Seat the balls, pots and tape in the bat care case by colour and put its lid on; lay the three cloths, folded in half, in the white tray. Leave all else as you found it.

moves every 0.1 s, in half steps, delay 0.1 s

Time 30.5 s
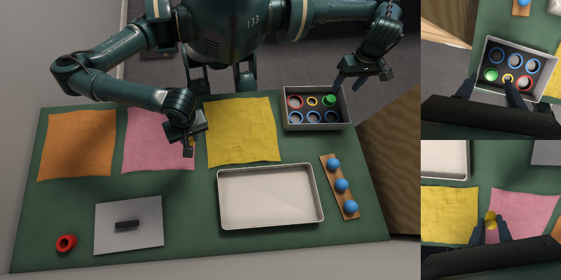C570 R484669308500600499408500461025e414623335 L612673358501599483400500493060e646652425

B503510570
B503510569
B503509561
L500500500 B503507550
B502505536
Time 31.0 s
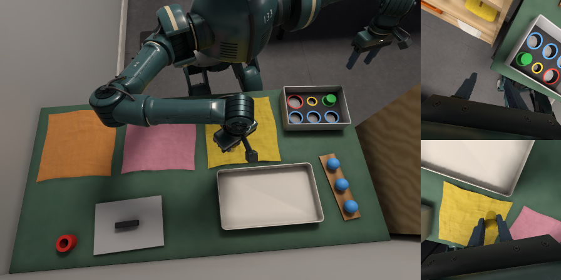C570 R517669304500600499420499440025e443623314 L629673383505599484405499469060e646652457

B501502518
hold
hold
hold
hold
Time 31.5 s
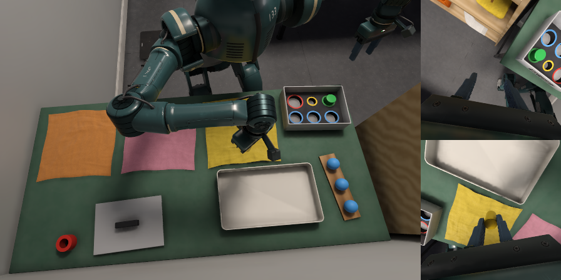C570 R526669304500600499424500435025e451623309 L632673391506599484407500462060e644652465

R513502511
R531502524
R550504539
R561506549
R567508556
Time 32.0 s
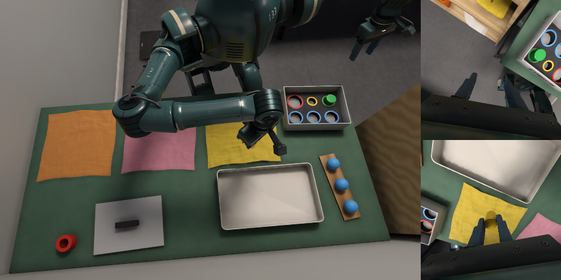C570 R531669309500600499424499435025e456622308 L632673391506599484407500462060e644652465

R569506554e572484498
R571506554502502500500
R569506554
R567506554
R567506554500500498500
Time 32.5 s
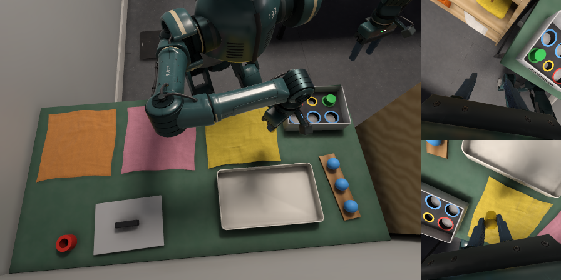C570 R550671323499600500424499435025e476619307 L632673391506599484407500462060e644652465

R569506554
R569506554e577490522
R569506554500502500500
R569506554
R569506556
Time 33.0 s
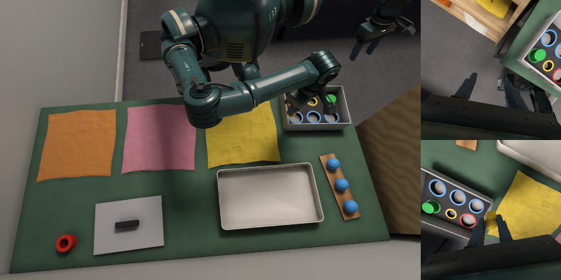C570 R567672337500600500423499436025e496617312 L632673391506599484407500462060e644652465

R569506556
R569506556
R569508554502500498500
R563514549
R556522543500502498500
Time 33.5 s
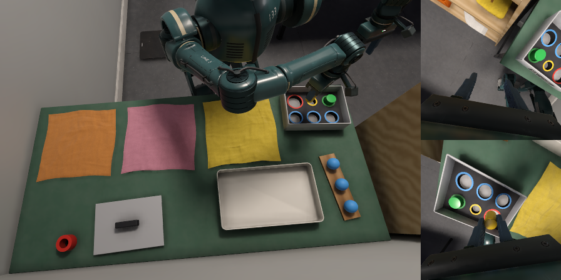C570 R586674352499600500423500436025e516618322 L632673391506599484407500462060e644652465

R537534528
R517542513
R504540502
R500530500
R500516500
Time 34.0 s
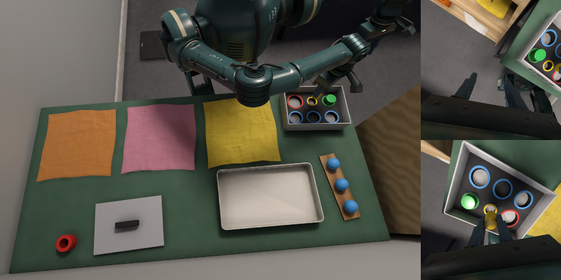C570 R594683358500600500423500437025e525623328 L632673391506599484407500462060e644652465

hold
R500500500
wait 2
R500502500
R500506500
R500510498
R502510500
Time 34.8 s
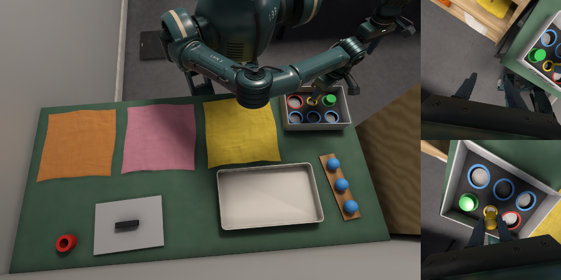C570 R594685358500600500423500437025e525624328 L632673391506599484407500462060e644652465

R502510500
R500512500
R500512498
R500512498
R502512500
